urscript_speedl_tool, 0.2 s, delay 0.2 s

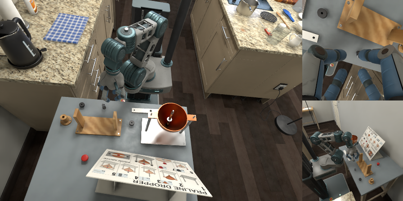R -103 681 422, -9 99 -14, -91 -3 41, 40, tips 0 -29 157, 29 0 158, 0 29 158, -30 0 158. Base. Camera 846, 12 85 51, 99 -14 0

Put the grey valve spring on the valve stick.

speedl(in_tool([-0.017, 0.055, 0.072, -0.03, -0.02, -0.05]), a=5)
rq_move(193)
set_thumb([0.000, 0.000, 0.000])
set_index([0.000, 0.000, 0.000])
set_middle([0.000, 0.000, 0.000])
set_ring([0.000, 0.000, 0.000])
set_base([0.000, 0.000, 0.00])
